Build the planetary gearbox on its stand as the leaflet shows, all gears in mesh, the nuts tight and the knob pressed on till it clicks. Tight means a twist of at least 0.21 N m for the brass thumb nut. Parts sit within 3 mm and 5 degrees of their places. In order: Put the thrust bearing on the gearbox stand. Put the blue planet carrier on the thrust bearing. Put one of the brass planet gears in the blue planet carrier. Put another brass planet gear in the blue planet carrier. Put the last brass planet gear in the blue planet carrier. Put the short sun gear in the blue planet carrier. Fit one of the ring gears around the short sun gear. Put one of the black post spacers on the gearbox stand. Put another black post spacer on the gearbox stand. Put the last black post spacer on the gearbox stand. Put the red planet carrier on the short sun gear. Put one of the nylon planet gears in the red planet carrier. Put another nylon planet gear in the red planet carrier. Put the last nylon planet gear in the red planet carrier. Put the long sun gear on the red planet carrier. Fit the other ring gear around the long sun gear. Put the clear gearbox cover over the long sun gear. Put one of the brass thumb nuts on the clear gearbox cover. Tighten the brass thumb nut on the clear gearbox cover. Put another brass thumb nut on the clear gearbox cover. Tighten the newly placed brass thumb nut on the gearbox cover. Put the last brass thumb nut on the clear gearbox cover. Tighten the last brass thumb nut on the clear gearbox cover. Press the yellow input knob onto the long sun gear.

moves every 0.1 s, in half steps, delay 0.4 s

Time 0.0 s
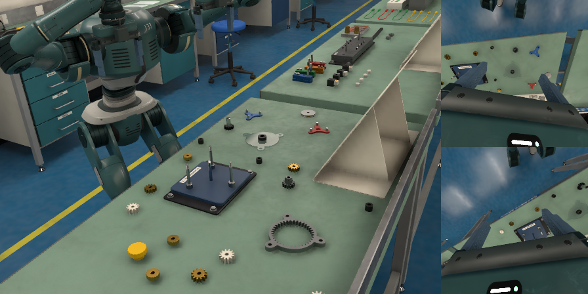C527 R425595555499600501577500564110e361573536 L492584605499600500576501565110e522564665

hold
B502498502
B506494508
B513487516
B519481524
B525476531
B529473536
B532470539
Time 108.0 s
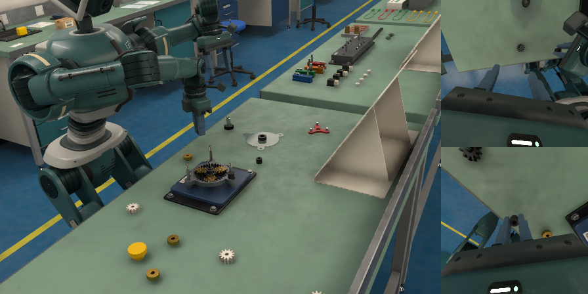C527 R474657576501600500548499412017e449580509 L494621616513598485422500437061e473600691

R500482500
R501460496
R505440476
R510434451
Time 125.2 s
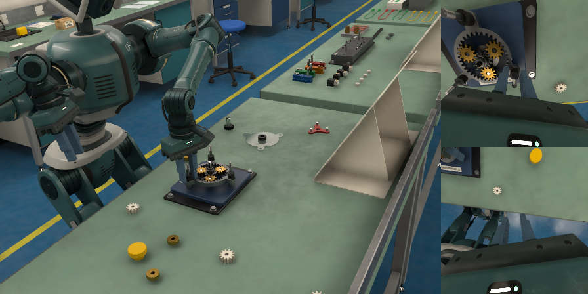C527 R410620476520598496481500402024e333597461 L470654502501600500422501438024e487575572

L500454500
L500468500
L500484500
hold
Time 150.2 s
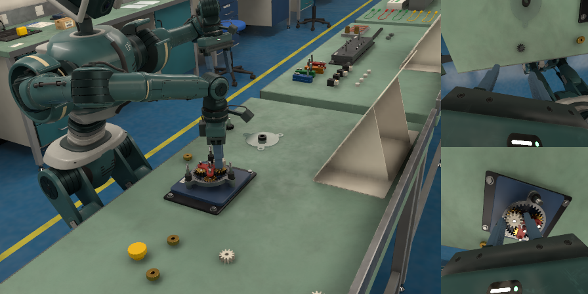C527 R491650514500600501496500400039e429577475 L495622617513598484422500438061e472601692

hold
hold
R500500500
hold
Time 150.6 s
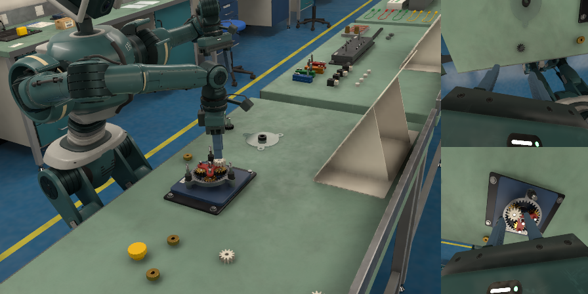C527 R491643514500600500496500400039e428574475 L495622617513598484422500438061e472601692

hold
R502494482498504500518
R502490458498510500500
R502492427498516498500
R503496403499520496500e463498468
R505496389499524494500
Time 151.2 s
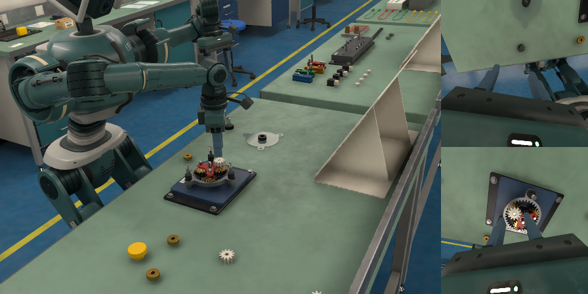C527 R491642514500600500495500400040e428574475 L495622617513598484422500438061e472601692

R506498385499526494500
R505500383499526496500
R505500383499524496500
R505498383497524495500
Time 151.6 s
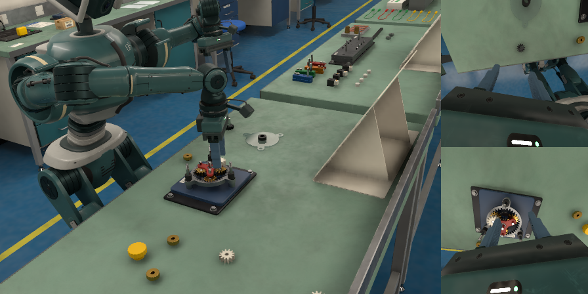C527 R491640496502600499482499402057e422573470 L495622617513598484422500438061e472601692

R505500383497524495500
R504502387497524495500
R504504397496522497500
R504516417496518497500
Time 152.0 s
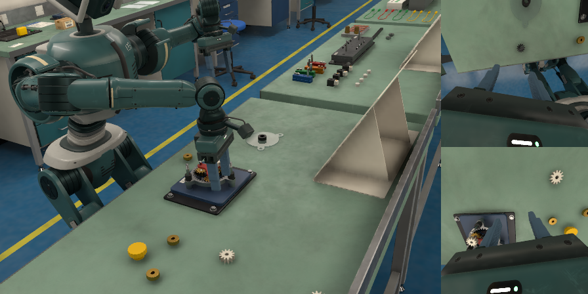C527 R493640470506600498463500407057e416576464 L495622617513598484422500438061e472601692

R504530440498514498500
R501542462498508498500
R502546478498504498500
R502550488
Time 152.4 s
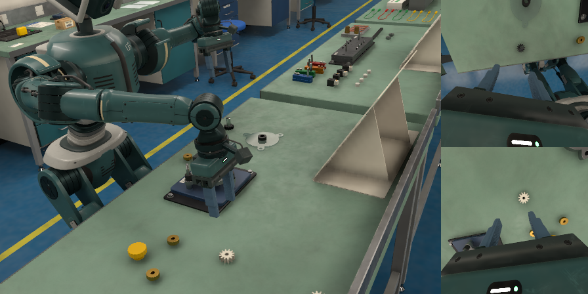C527 R493641446507600495447500415057e415580463 L495622617513598484422500438061e472601692

R501550496
R500540500
R500524500
R500512500
